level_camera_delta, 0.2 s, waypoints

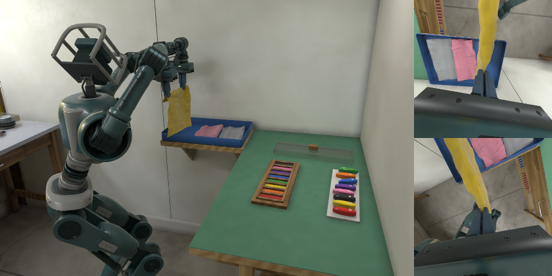R -192 376 1534, 6 99 14, 88 2 -48, 2. L -132 380 1708, 0 100 -1, -90 0 44, 2. Base. Camera 658, -1 36 93, 100 3 0

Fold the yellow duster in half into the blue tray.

R501500498500500500498 L501500499500500500503 B505529504
